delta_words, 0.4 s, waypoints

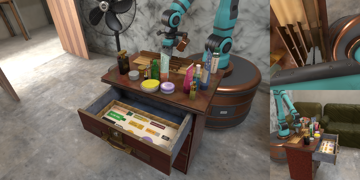R 172 487 977, 1 100 0, 55 0 84, 3. Camera 1152, -5 59 80, 100 8 0

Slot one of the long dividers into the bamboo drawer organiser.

R left 23 up 87 near 31 close 3
